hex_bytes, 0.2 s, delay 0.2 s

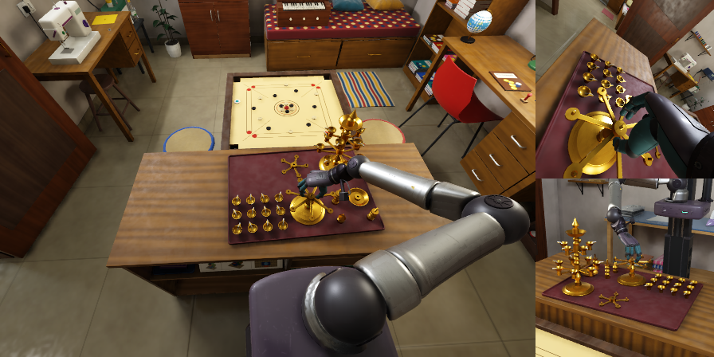R 170 803 493, -6 100 1, -96 -6 26, 43, tips 15 18 124, 23 75 126, 6 76 125, -10 41 64, -21 39 59. Base. Head -6 54. Camera 1712, 0 81 58, 100 0 0

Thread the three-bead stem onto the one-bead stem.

7EC7EC6D581B8097159B28007EE80080D8158008007F380180080A80B7F87FE816800800800800800
